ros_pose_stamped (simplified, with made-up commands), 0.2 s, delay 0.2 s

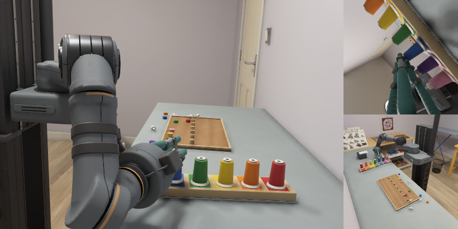R 410 -247 107, 31 95 -1, 0 -1 -100, 21. Base. Camera 431 -923 335, -5 97 -22, 100 6 5
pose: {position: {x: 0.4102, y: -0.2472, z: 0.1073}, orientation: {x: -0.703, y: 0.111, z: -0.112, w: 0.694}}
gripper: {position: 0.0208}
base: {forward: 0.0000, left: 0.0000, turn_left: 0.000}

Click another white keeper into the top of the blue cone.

pose: {position: {x: 0.4102, y: -0.2472, z: 0.1023}, orientation: {x: -0.703, y: 0.112, z: -0.111, w: 0.694}}
gripper: {position: 0.0320}
base: {forward: 0.0000, left: -0.0001, turn_left: 0.000}
